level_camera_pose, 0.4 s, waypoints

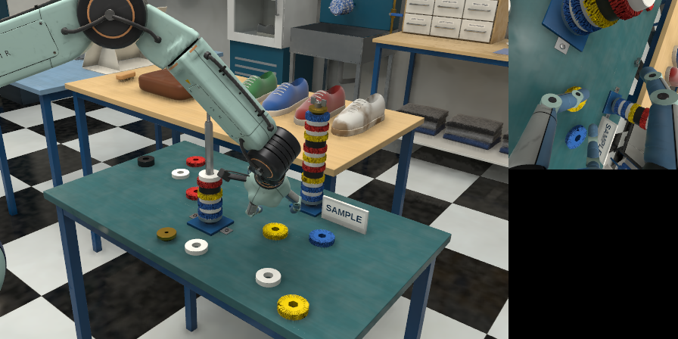R 31 530 1000, -4 75 66, 63 -49 60, 94, tips 0 -15 147, 71 41 147, -59 33 146. Base. Camera 612, 1 41 91, 100 -2 0
R508633500496575566563451560094t500500500i500500500m500500500 B500500500

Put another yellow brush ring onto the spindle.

Ri500499500 B498506500
